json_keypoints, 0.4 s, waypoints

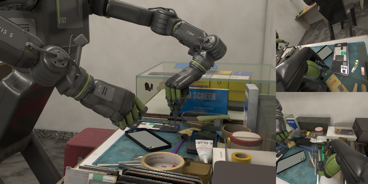R 370 -243 135, 0 65 -76, 100 0 0, 16, tips 17 25 107, 17 69 108, 6 44 74, -10 40 66, -21 39 59. L 433 53 92, -8 5 -100, 81 58 -4, 2, tips 17 -34 124, 16 -56 126, 6 -45 62, -10 -44 55, -20 -38 54. Base. Camera 609 -901 349, -29 93 -21, 95 30 -1
{"right": {"points": [369.8, -320.9, 226.8, 352.2, -243.4, 135.1, 388.2, -243.5, 135.2], "thumb": [17.2, 25.3, 106.5], "index": [17.2, 68.7, 107.6], "middle": [6.4, 43.8, 74.0], "ring": [-9.6, 40.0, 66.1], "little": [-21.1, 39.1, 59.4]}, "left": {"points": [442.7, 47.8, 211.8, 441.9, 59.4, 91.9, 424.4, 47.0, 92.8], "thumb": [16.9, -34.0, 124.0], "index": [16.2, -55.8, 125.7], "middle": [6.5, -45.3, 62.0], "ring": [-10.0, -43.7, 55.4], "little": [-20.4, -38.3, 54.4]}, "base": [0.0, 0.0, 0.000]}

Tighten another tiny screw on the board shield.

{"right": {"points": [369.7, -320.6, 226.9, 352.0, -243.2, 135.2, 388.2, -243.2, 135.3], "thumb": [17.4, 24.7, 106.6], "index": [17.4, 69.2, 107.7], "middle": [6.4, 43.7, 73.3], "little": [-21.4, 39.5, 59.0]}, "left": {"points": [442.7, 48.8, 205.5, 441.4, 59.9, 85.6, 425.0, 48.4, 86.4], "thumb": [18.1, -52.1, 118.0], "index": [20.1, -36.5, 117.5], "ring": [-10.2, -43.8, 55.2], "little": [-19.8, -38.3, 54.5]}, "base": [0.2, 0.0, 0.000]}
